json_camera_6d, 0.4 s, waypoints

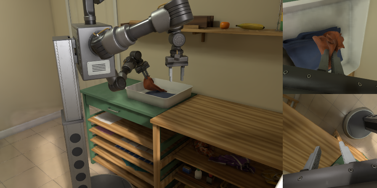R 186 -81 1309, 4 94 34, -99 8 -10, 48. L 47 -138 1994, 44 77 45, 82 -56 15, 8. Base. Camera 704, -4 -94 -34
{"right": {"position": [0.186, -0.081, 1.309], "rotation": [0.121, 0.331, -0.936, -0.992, 0.077, -0.102], "gripper": 0.048}, "left": {"position": [0.047, -0.138, 1.994], "rotation": [-0.370, -0.303, 0.878, 0.816, -0.559, 0.151], "gripper": 0.008}, "base": [0.000, 0.000, 0.000]}

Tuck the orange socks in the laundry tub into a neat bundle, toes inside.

{"right": {"position": [0.186, -0.081, 1.309], "rotation": [0.121, 0.331, -0.936, -0.992, 0.077, -0.102], "gripper": 0.048}, "left": {"position": [0.050, -0.127, 1.998], "rotation": [-0.365, -0.299, 0.882, 0.831, -0.532, 0.164], "gripper": 0.005}, "base": [0.000, 0.000, 0.000]}
